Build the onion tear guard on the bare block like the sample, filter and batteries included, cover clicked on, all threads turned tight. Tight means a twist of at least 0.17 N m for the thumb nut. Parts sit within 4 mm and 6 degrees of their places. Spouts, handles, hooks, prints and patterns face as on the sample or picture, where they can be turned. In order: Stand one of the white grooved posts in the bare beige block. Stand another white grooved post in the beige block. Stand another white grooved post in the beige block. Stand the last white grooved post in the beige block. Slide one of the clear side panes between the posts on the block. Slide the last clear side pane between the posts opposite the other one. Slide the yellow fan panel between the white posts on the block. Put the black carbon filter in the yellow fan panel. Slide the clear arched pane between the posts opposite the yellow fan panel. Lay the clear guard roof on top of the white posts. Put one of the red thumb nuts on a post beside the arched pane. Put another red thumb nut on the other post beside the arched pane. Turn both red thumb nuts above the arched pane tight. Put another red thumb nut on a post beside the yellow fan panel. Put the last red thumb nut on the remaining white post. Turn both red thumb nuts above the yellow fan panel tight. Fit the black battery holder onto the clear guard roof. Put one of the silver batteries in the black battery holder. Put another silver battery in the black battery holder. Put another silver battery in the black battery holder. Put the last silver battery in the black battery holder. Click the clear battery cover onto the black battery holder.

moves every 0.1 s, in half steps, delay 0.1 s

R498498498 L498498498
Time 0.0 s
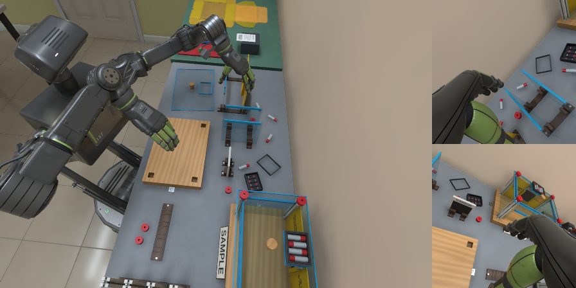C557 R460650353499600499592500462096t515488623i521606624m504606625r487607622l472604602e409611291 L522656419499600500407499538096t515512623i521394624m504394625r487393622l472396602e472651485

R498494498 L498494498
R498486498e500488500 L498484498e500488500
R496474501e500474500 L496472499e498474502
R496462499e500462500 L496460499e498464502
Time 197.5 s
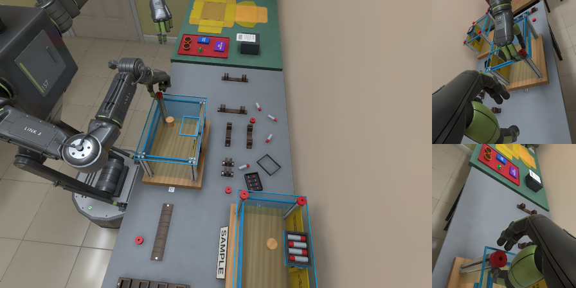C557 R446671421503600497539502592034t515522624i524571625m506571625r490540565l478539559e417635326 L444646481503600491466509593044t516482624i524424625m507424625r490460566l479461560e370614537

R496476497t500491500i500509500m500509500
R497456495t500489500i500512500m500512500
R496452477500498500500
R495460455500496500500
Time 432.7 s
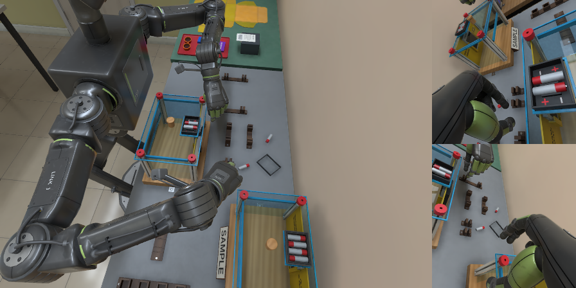C557 R505648311503600508549491587064t515507624i523586625m507586625r490540566l479539560e424617265 L503671391498600500465499594009t514471624i515436626m507457574r490458564l479461558e499625490

L585552514500474500500t501501500i500498500r500501501
L585552514498476500500r500501501e496524497
L585552514498476498500t500499500r500501501e499520494
L585552514501476496500
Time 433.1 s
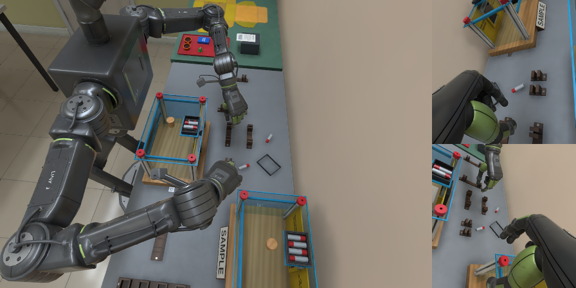C557 R505648311503600508549491587064t515507624i523586625m507586625r490540566l479539560e424617265 L522682394498600500448499586013t515473624i515433626m507457575r490459565l478461560e498631491

L585552514500476498500
L585552514500474498500
L585552516500474498500
L585552514498476498500
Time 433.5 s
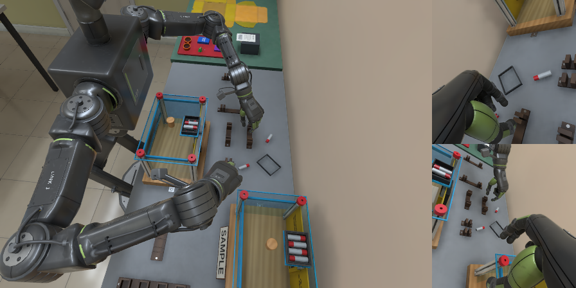C557 R505648311503600508549491587064t515507624i523586625m507586625r490540566l479539560e424617265 L540694397499600501433499574012t515472624i515433626m507457575r490460566l478461560e499636487

L583554514498476498500e508524467
L581556513500476498500e509522459
L571558512500478498500e507526457
L557556510500482498500
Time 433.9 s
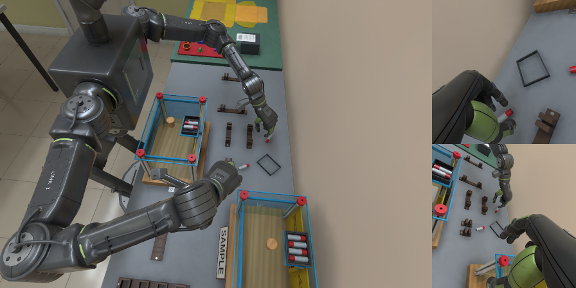C557 R505648311503600508549491587064t515507624i523586625m507586625r490540566l479539560e424617265 L558707400499600500421499562012t515472624i515433626m507457575r490460566l478461560e500641480

L536546506500488498500
L518528503498492498500
L506514501
hold
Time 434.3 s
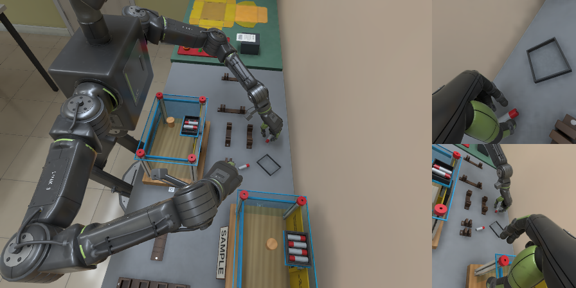C557 R505648311503600508549491587064t515507624i523586625m507586625r490540566l479539560e424617265 L565716401499600500417499555012t515472624i515433626m507457575r490460566l478461560e501646473

L498498502
hold
Lt501502500i500497500
L500500502
L500504500t500502500
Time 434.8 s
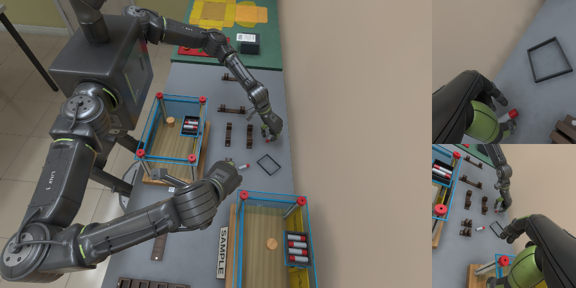C557 R505648311503600508549491587064t515507624i523586625m507586625r490540566l479539560e424617265 L566716401500600500416500555014t515473624i515432626m507457575r490460566l478461560e501647473

L500508500
L500508502
L500508502
L498510502
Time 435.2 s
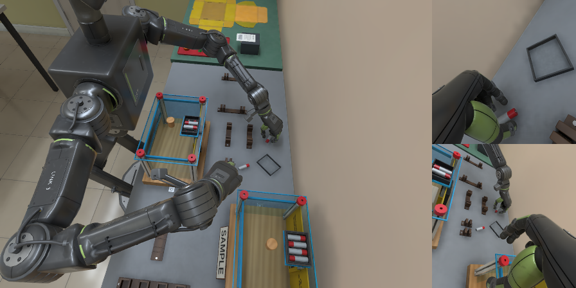C557 R505648311503600508549491587064t515507624i523586625m507586625r490540566l479539560e424617265 L566718401500600500416500555016t515474624i515430626m507457575r490460566l478461560e501648472

L498510502
L498508502
L498508502
L498510502
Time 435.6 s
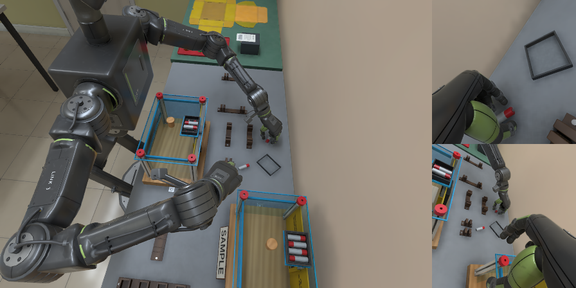C557 R505648311503600508549491587064t515507624i523586625m507586625r490540566l479539560e424617265 L566721401500600500416500555016t515474624i515430626m507457575r490460566l478461560e500649471

L498498502
Li499500500
hold
hold
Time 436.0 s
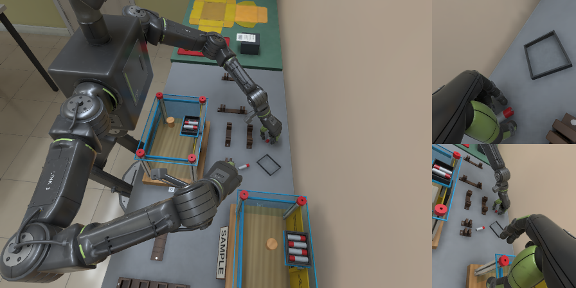C557 R505648311503600508549491587064t515507624i523586625m507586625r490540566l479539560e424617265 L566721401500600500416500555016t515474624i515431626m507457575r490460566l478461560e500649471

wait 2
Lt500498500i500502500
L500498502t500496500i500504500
Lt500496500
Lt500496500i501504500
